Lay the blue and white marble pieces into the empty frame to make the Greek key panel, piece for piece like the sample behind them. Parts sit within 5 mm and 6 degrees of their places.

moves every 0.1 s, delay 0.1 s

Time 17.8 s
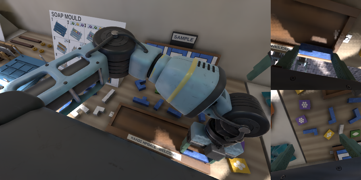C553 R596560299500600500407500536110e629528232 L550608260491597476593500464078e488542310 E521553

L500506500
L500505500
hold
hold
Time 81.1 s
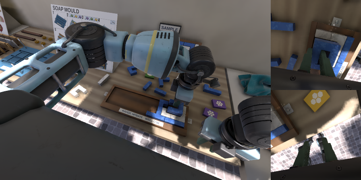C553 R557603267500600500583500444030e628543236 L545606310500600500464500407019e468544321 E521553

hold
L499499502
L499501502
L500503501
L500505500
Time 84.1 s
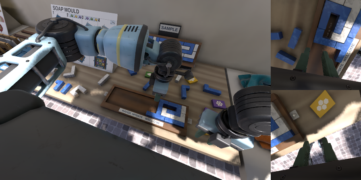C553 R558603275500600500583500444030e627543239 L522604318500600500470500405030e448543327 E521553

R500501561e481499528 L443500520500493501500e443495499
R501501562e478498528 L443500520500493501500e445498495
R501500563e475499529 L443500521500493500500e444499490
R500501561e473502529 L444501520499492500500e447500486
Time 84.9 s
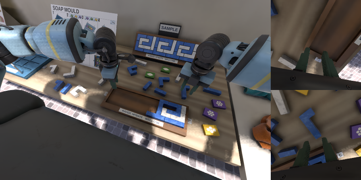C553 R558604328500600500583500444030e606544264 L473604336500600500492500400030e401541319 E521553

R500502547e460503523 L454500516500494500500
R501502542501500500500e459503520 L455500516500493501500
R501502534e461503516 L454500516500493501500
R500502525e467502511 L449500518500493500500
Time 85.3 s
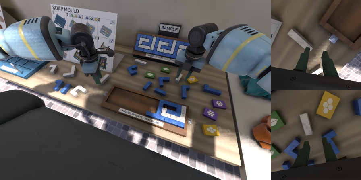C553 R558605347500600499583500444030e588545274 L453604343500600500503500400030e385541310 E521553

R500502516 L445500520500493500500
R500501507 L444500520500493500500
L443500520500493501500
L443501520500494501500
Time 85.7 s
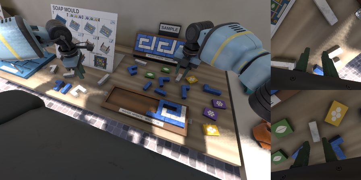C553 R558605353500600500583500444030e577546278 L430604352501600500513500401030e375542299 E521553

L447502519501495500500
L451503517501496500500
L462504513500497501500
L474504510500498501500
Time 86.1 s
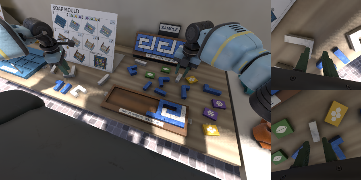C553 R558605353500600500583500444030e577546278 L407605360500600500520500402030e369543293 E521553

L486502506
hold
R500500500 L499500500
hold
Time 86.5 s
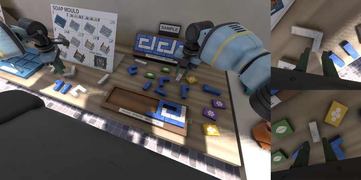C553 R558605353500600500583500444030e577546278 L402606362500600500521500402030e369543292 E521553

hold
R498505498
R497510496
R498514496
R498516497500501501500
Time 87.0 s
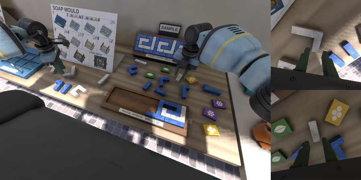C553 R557607352500600500583500444030e578547278 L402606362500600500521500402030e369543292 E521553

R499515498
R500511499
R500507500
R500502500500500500479
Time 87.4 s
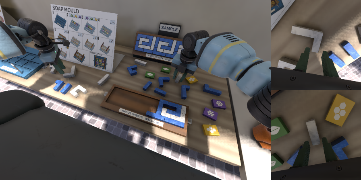C553 R557613351499600500582501443030e579550277 L402606362500600500521500402030e369543292 E521553

hold
hold
hold
R500498501
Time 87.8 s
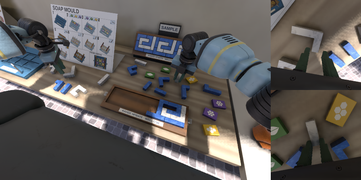C553 R557614351499600500582501443018e579550277 L402606362500600500521500402030e369543292 E521553

R500492501
R499484499
R498477496500504500500
R495474491500510500500
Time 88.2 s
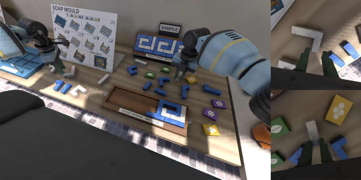C553 R557609351499600500582501443018e579549277 L402606362500600500521500402030e369543292 E521553

R489477481500518500500e521484493
R483484471500525500500
R479490464500532500500
R477496462499536500500
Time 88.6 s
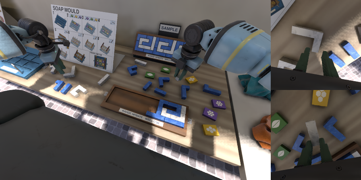C553 R551601342500600501561501421018e588543274 L402606362500600500521500402030e369543292 E521553

R477498462499538500500e516496492
R476500462499539500500e513496493
R476501461500538500500e511498494
R476503461500536501500e507501496
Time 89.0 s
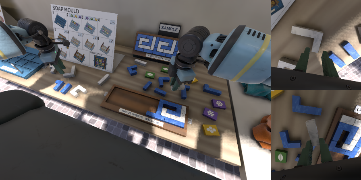C553 R541600325500600500509500400018e596541270 L402606362500600500521500402030e369543292 E521553

R478505465499530501500e505502497
R481508470499523500500
R487511479499515500500
R494510491500507500500
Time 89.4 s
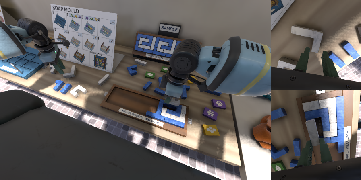C553 R532602311500600500469500405018e598542269 L402606362500600500521500402030e369543292 E521553

R499508497
hold
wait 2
R500501500
R500503500
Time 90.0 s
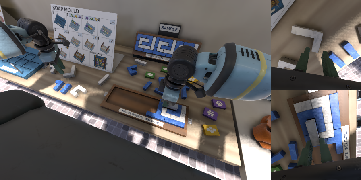C553 R532605309500600500465500406018e598544269 L402606362500600500521500402030e369543292 E521553

R500505500
R500505500
R500505500
R500505501
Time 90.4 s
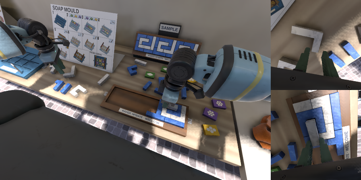C553 R532607309500600500465500406018e598545269 L402606362500600500521500402030e369543292 E521553

R500506501
R500505500
R500504500
R500503500
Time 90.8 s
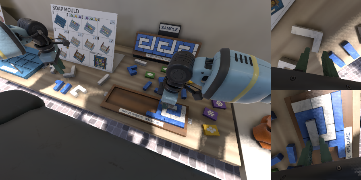C553 R532609309500600500465500406018e598546269 L402606362500600500521500402030e369543292 E521553

R500502500
hold
hold
L498505500
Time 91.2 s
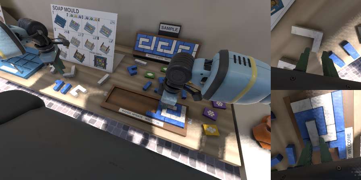C553 R532610309500600500465500406018e598547269 L402606362500600500521500402030e369543292 E521553

L496510499
L495514499
L496515500
L498514500500499500500
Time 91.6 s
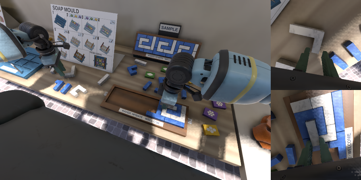C553 R532610309500600500465500406018e598547269 L401610362500600500521500402030e369544292 E521553

R500500500500501500510 L499511500500499500480
R500500500500501500507 L500506500
hold
hold
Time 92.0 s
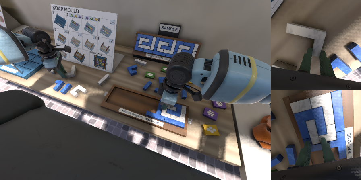C553 R531610309500600500465500407025e598547269 L400614362500600500522500402019e369545292 E521553

R500499500 L500500500
R500494500 L500493500
R502488501 L501484499
R509487504500504500500 L505476498500501499500
R518490509500510500505 L511472495500502499500e498492498
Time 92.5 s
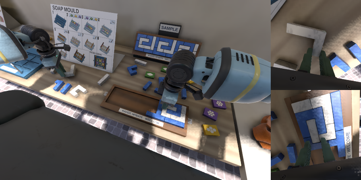C553 R532607309500600500464500407025e598545269 L400611361500600500522500402019e369544292 E521553

R530494515500519500500 L525476489500503500500
R540496519500526501500 L538483482500505500500
R545499521500533501500e516498489 L548491478500506500500
R546499522500538500500e513497491 L551495476500507500500
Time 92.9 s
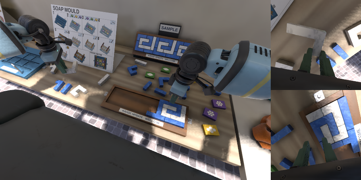C553 R544605315500600500441500419030e604544265 L410601357500600500517500401019e368542292 E521553

R545500522500540500500e510498493 L553499475500508500500
R543500521500540500500 L553500475500508499500
R543500521500539500500 L553499475500509499500e516495519
R544501521500539499500 L553500475499509499500e521494523
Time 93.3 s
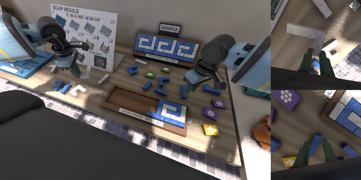C553 R563604325499600500406499465030e608543262 L433600346500600501506501400019e372542297 E521553

R544502521500537499500 L553499475499509500500
R542503520500533500500 L552500475500510500500
R537503518500525500500 L552499476500510499500
R530504515500518500500 L553500475500509499500
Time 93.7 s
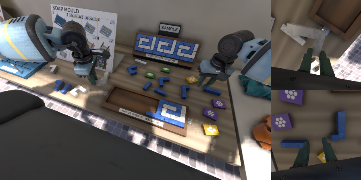C553 R582605334499600499402499520030e608544261 L455600335499600500491500400019e383540307 E521553

R521503511501511499500 L553500475500509499500e540496526
R513502507501506499500 L552500475500509500500e545495525
R506501503 L552499475500509500500e548497523
L552500475500508499500e550501520
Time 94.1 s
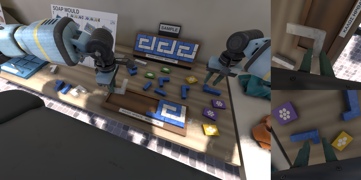C553 R592606339500600500408500539030e606546263 L478600324500600500478500402019e401540319 E521553

R500499500500500500500 L553500476500507499500e555499516
L552502476499506500500e554500513
L545504479500505499500e550502507
L534509483500504499500e537506504
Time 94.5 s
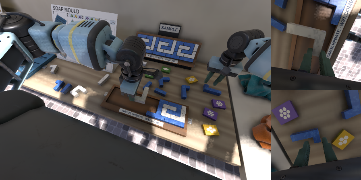C553 R593606340500600500408500539030e606545263 L501600313500600500467500406019e425539326 E521553

L521509490
L508511496500501500500
L502506500
hold
